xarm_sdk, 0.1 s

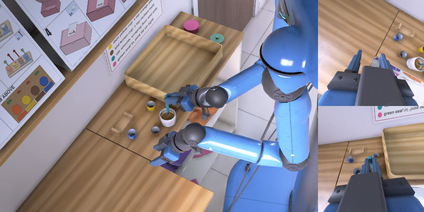R 471 -29 138, 85 -22 -48, -25 -97 0, 11. L 470 215 118, 65 0 -76, 0 -100 0, 54. Base. Camera 139 1037 1554, 20 -57 -79, -97 -21 -10
right.set_servo_cartesian([470.5, -29.2, 137.9, 179.7, -61.6, -14.0])
right.set_gripper_position(97)
left.set_servo_cartesian([469.7, 214.7, 118.2, 179.9, -40.3, 0.0])
left.set_gripper_position(486)
base.move(0.0, 0.0, 0.0)

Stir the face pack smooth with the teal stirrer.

right.set_servo_cartesian([488.6, -21.9, 138.6, 179.6, -61.7, -14.0])
right.set_gripper_position(0)
left.set_servo_cartesian([469.9, 215.0, 118.2, 179.9, -40.3, 0.0])
base.move(0.2, 0.2, 0.0)
